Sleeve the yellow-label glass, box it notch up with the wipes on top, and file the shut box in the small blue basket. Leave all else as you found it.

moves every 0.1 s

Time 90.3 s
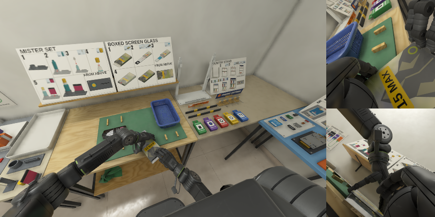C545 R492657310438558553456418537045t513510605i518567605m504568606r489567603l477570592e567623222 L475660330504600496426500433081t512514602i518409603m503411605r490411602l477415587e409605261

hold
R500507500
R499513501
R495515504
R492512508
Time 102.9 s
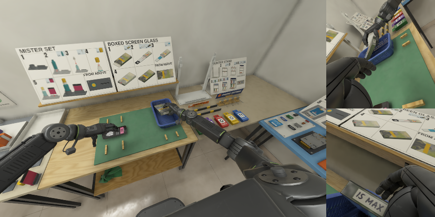C545 R504642385441572536462436566040t513512604i518565605m504565605r489564602l477564593e579608295 L427626322513599510422517439081t513523596i517399597m503399598r490398595l477402578e379584234

R501516496491500497500t500485500i499515500m500515500r501515500l500517497
R501517497491500497500r500512500
R500517497491499498500
R501517498491500497500
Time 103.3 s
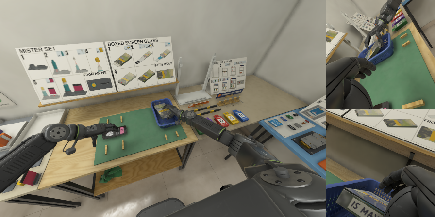C545 R504647384443577529460443572070t513497604i517580606m504580606r489580603l476581589e580605298 L427626322513599510422517439081t513523596i517399597m503399598r490398595l477402578e379584234

R500516499492500497500i500501500
R500515500492500497500
R500514501492500497500
R499511501493500498500
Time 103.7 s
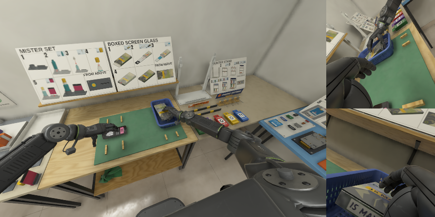C545 R504653384445581521458452577071t513497604i517581605m504580605r489581603l477581589e579602301 L427626322513599510422517439081t513523596i517399597m503399598r490398595l477402578e379584234

R500508501
R500505499
R501503495
R502501492
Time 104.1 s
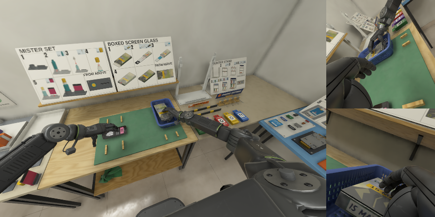C545 R504655384446582518458454579071t513497604i517581605m504580605r489581603l477581589e578601303 L427626322513599510422517439081t513523596i517399597m503399598r490398595l477402578e379584234

R504501490t500501501
R504499489
R503495491
R501490494t500501500
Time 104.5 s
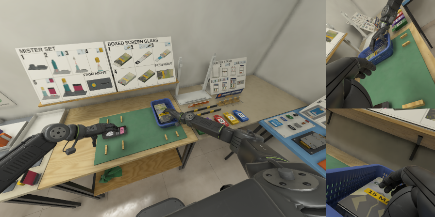C545 R505655381446582519458454578070t513497605i517581605m504580605r489581603l477581589e580601301 L427626322513599510422517439081t513523596i517399597m503399598r490398595l477402578e379584234

R501480497
R501471497
R503463493500498500500
R506459487500497500500
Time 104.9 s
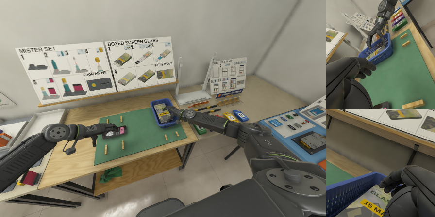C545 R505646380446582519457454578070t513498605i517581605m504580605r489581603l477581589e585594304 L427626322513599510422517439081t513523596i517399597m503399598r490398595l477402578e379584234

R511457477499494500500
R515456468499491500500
R518457462499489500500
R518459459499488500500
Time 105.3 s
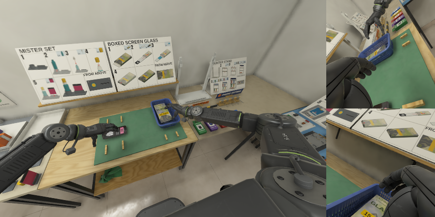C545 R509635372445582515452455575070t513498605i517581605m504580605r489581603l477581589e596580304 L427626322513599510422517439081t513523596i517399597m503399598r490398595l477402578e379584234

R516466465500490500500
R511475473500492500500
R507485483
hold
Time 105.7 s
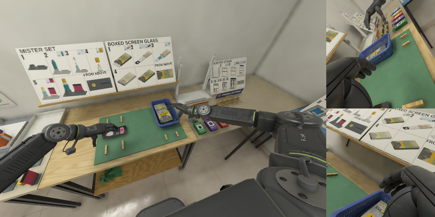C545 R513626363444582510446455571070t513498605i517581605m504580605r489581603l477581589e603573300 L427626322513599510422517439081t513523596i517399597m503399598r490398595l477402578e379585235

R501496496
hold
hold
R500499499500499500500
hold
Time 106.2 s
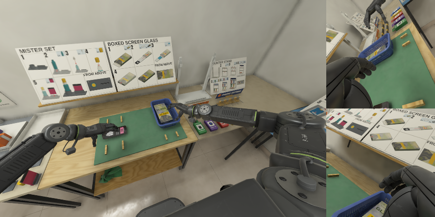C545 R513625362444582509445455570070t513498605i517581605m504580605r489581603l477581589e604572299 L427626322513599510422517439081t513523596i517399597m503399598r490398595l477402578e379585234

hold
hold
hold
hold
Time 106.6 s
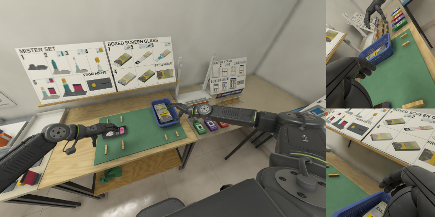C545 R513625363444582509445455570070t513498605i517581605m504580605r489581603l477581589e604573299 L427626322513599510422517439081t513523596i517399597m503399598r490398595l477402578e379585234

hold
hold
hold
hold
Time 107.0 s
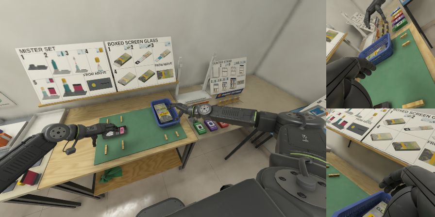C545 R513625363444582509445455570070t513498605i517581605m504580605r489581603l477581589e604573299 L427626322513599510422517439081t513523596i517399597m503399598r490398595l477402578e379585234

done
